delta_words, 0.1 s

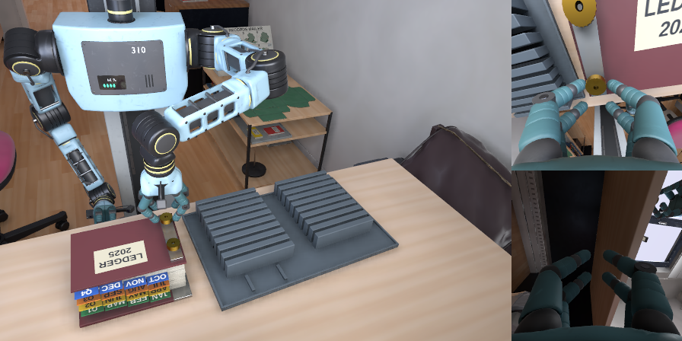R -386 816 772, 38 -13 -91, 8 -98 18, 16, tips 19 -16 131, 19 17 131, -19 16 131, -19 -16 131. L -169 581 624, -3 99 14, -98 0 -20, 28, tips 19 22 131, 19 -22 131, -19 -21 131, -19 22 131. Base. Camera 1438, 4 59 81, 100 -6 0

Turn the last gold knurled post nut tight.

R right 0 open 1t500500500i500500500m500500500r500500500 L left 9 up 1 near 5 ccw 36 open 1t500500500i500500500m500500500r500499500 B500500500
